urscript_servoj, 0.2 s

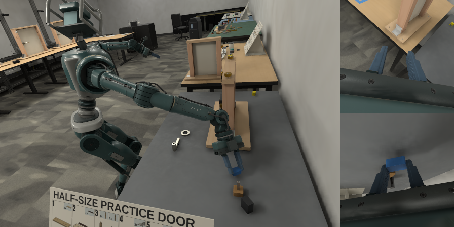R joints 73 64 -106 46 67 -59 -87, 426 -734 778, -6 -58 -82, 100 -7 -2, 35. L joints 106 77 -104 125 51 -51 57, 524 305 1031, 82 -8 -57, -10 -100 1, 39. Torso joints 356. Base. Camera 38 -1207 1378, 28 83 -48, 91 -39 -14
servoj([1.2778, 1.1200, -1.8586, 0.8085, 1.1709, -1.0286, -1.5134]) # right
rq_move(174) # right
servoj([1.8493, 1.3525, -1.8086, 2.1767, 0.8818, -0.8980, 1.0002]) # left
rq_move(164) # left
set_torso([0.356])
set_base([0.000, 0.000, 0.0000])

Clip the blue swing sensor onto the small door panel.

servoj([1.3470, 1.1717, -1.8431, 0.8856, 1.1343, -1.0995, -1.5246]) # right
rq_move(197) # right
